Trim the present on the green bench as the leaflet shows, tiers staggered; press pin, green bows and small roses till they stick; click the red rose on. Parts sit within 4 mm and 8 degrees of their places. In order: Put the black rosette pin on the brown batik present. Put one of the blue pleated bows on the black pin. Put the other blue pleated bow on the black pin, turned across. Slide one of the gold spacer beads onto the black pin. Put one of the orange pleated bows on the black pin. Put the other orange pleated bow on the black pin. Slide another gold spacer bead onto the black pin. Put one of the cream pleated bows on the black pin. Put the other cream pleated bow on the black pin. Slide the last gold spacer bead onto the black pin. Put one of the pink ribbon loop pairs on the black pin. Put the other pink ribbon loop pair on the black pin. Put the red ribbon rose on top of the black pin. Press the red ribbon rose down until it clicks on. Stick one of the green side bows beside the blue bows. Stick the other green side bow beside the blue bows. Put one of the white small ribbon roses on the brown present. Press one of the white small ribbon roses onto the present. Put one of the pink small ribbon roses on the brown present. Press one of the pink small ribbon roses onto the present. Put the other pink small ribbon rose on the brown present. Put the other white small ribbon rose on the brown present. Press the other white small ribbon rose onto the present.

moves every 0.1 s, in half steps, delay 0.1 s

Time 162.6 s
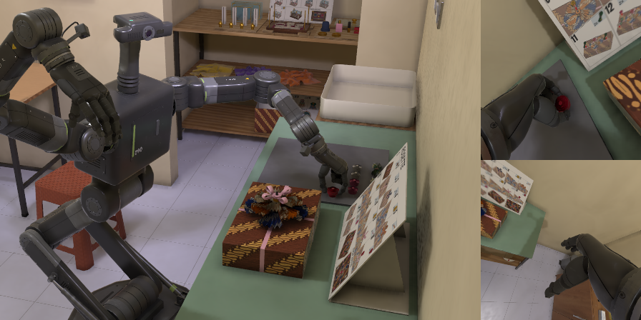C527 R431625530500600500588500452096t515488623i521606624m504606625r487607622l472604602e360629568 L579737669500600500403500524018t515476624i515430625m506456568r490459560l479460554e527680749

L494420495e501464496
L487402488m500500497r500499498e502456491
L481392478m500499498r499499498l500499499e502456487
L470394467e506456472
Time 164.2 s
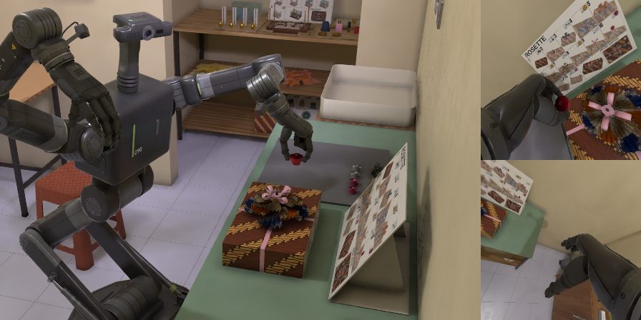C527 R431625530500600500588500452096t515488623i521606624m504606625r487607622l472604602e360629568 L542688626500600500403500524019t515476624i515430625m506455563r490457556l478459551e527653710

L443514439e482498431
L465526464
L487532488
L497522500
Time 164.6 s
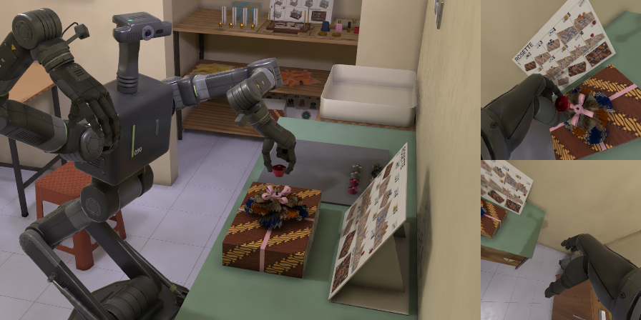C527 R431625530500600500588500452096t515488623i521606624m504606625r487607622l472604602e360629568 L531691613500600501403500524019t515476624i515430625m506455563r490457556l478459551e524652697

hold
hold
hold
hold
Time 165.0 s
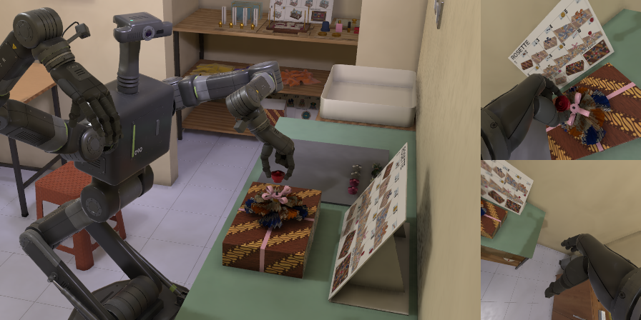C527 R431625530500600500588500452096t515488623i521606624m504606625r487607622l472604602e360629568 L531694613500600500403500524019t515476624i515430625m506455563r490457556l478459551e524654697

L500510503t501490498i501509499
L500524503t501492498i501507499
L500534503t501493498i501506499m500500501l500500501
L500534503t500495499i501506499m500501501r500500501
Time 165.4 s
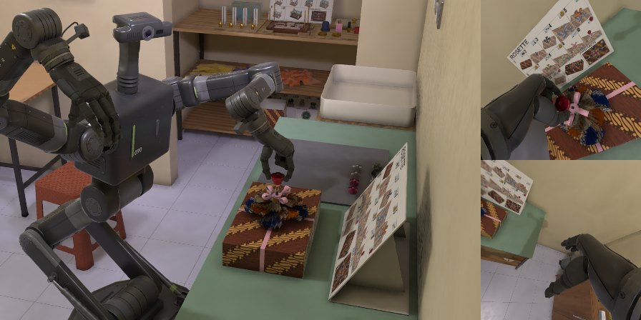C527 R431625530500600500588500452096t515488623i521606624m504606625r487607622l472604602e360629568 L531696613500600500403500524019t515476624i515429625m506455563r490457556l478459551e524655697

L500530503i500505499m500501502r500500502l501500502
L499524502t500496499m500501503r500501502l501501502
L499516502i500504499r500501502l501501502
L499510502m500500502r500501502
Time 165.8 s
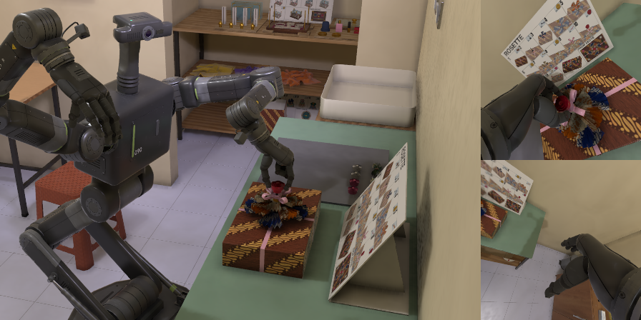C527 R431625530500600500588500452096t515488623i521606624m504606625r487607622l472604602e360629568 L531703613500600500403500524020t515477624i515429625m506456565r490458558l478459552e525659697

Lm500500502l500500501
Lt500496500i501503500r500500501l500500501
Lr500500501
Lm500500501l501500501
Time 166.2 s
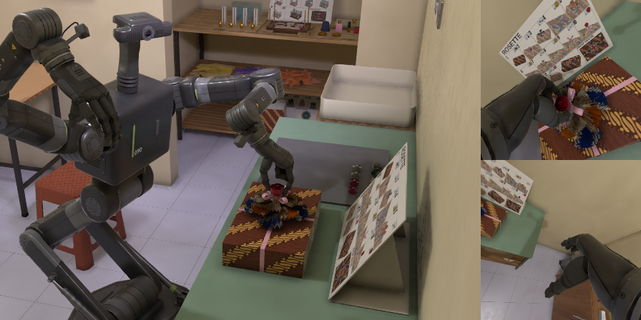C527 R431625530500600500588500452096t515488623i521606624m504606625r487607622l472604602e360629568 L531704613500600500403500524020t515477624i515429625m506456567r490458560l478460554e525660696

hold
Lt500498500i500502500
Lt500500499i499500500m500500499l499500500
Lt500501500i500499500
Lt500502500i500498500
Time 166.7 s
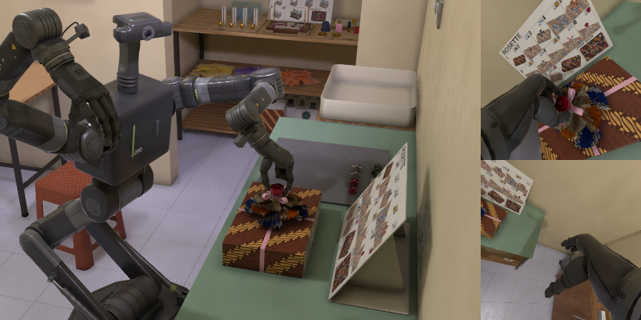C527 R431625530500600500588500452096t515488623i521606624m504606625r487607622l472604602e360629568 L531704613500600500403500524021t515478624i515428626m506456568r490458560l478460555e525659696

Lt500502500i500497500
Lt500503500i500497500
Lt500505500i500496500m500500503r500500502l501500501
L499498504m500500505r500501503l501501503
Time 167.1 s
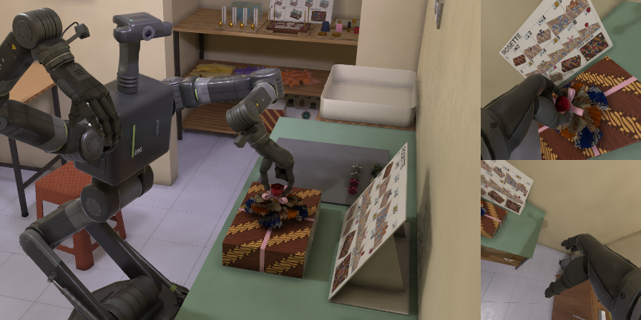C527 R431625530500600500588500452096t515488623i521606624m504606625r487607622l472604602e360629568 L531704613500600500403500524026t514481624i515425626m506456567r490458560l478460555e525660696

Lm500500505r500502503
Lt501501500m500500504r500501503l501501503
L499492502l500500502
L499480502r500500502
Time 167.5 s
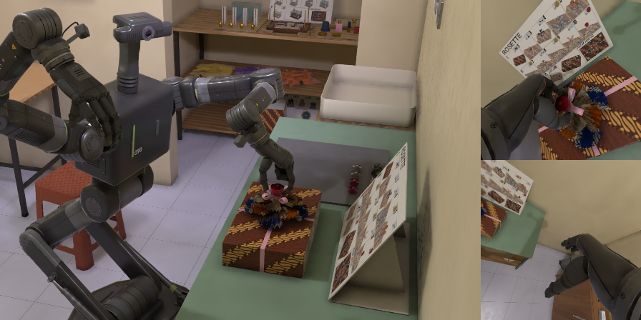C527 R431625530500600500588500452096t515488623i521606624m504606625r487607622l472604602e360629568 L531704613500600500403500524030t515484624i515423626m506456573r490460564l479461558e525660697

L496470502l500500501e494480498
L491470506r500500501
L478478509
L463490512
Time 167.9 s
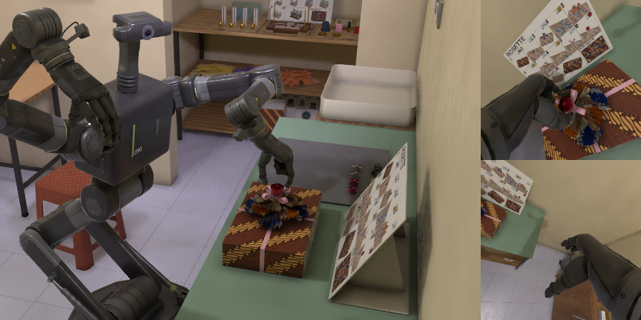C527 R431625530500600500588500452096t515488623i521606624m504606625r487607622l472604602e360629568 L530700613500600500403500524030t515484624i515423626m506456574r490460566l478461560e525657697

L462496514
L474504511
L488506506
L495506504
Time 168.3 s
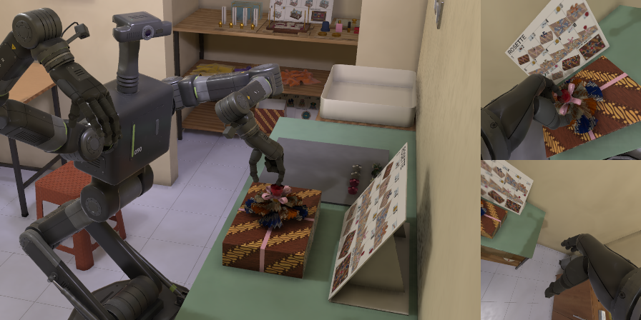C527 R431625530500600500588500452096t515488623i521606624m504606625r487607622l472604602e360629568 L524699615501600500403501524030t515484624i515422626m506456574r490460566l479461560e525656697

L498508503
hold
hold
L500512503i500502500
L500518503i500503500
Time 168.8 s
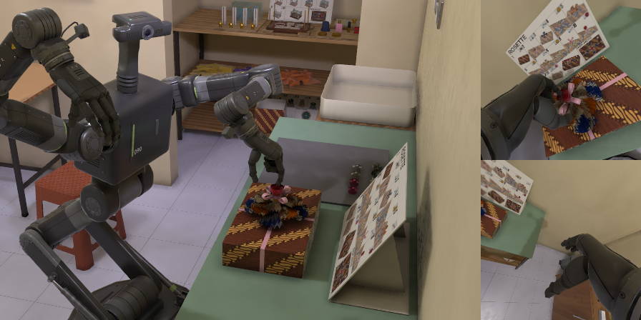C527 R431625530500600500588500452096t515488623i521606624m504606625r487607622l472604602e360629568 L524699615501600499403501524031t515484624i515421625m506456574r490460566l479461560e525656697

L499522504
L499526504
L499524504
hold
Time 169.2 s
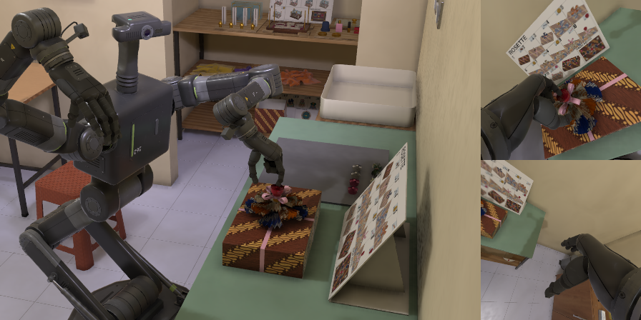C527 R430625530500600500588500452096t515488623i521606624m504606625r487607622l472604602e360629568 L524700615503600498403503524031t515484624i515421625m506456574r490460566l479461560e525657697

Li501504500
hold
L499516504
L499508504i501505501
L499496504
